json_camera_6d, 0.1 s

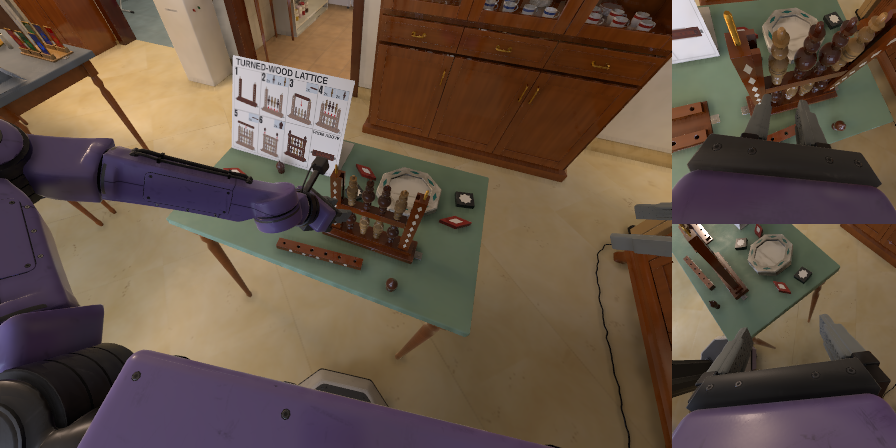R 532 4 493, -44 -6 90, 79 -51 35, 94. L 6 -33 638, 51 -2 86, 69 61 -39, 35. Base. Camera 696, 0 -56 -83
{"right": {"position": [0.532, 0.004, 0.493], "rotation": [-0.438, -0.858, -0.268, 0.786, -0.510, 0.349], "gripper": 0.094}, "left": {"position": [0.006, -0.033, 0.638], "rotation": [0.515, -0.794, -0.323, 0.690, 0.608, -0.393], "gripper": 0.035}, "base": [0.000, 0.000, 0.000]}

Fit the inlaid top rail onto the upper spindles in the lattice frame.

{"right": {"position": [0.533, 0.004, 0.493], "rotation": [-0.438, -0.858, -0.267, 0.786, -0.510, 0.349], "gripper": 0.094}, "left": {"position": [-0.005, -0.018, 0.652], "rotation": [0.612, -0.687, -0.392, 0.502, 0.720, -0.478], "gripper": 0.047}, "base": [0.000, 0.000, 0.000]}
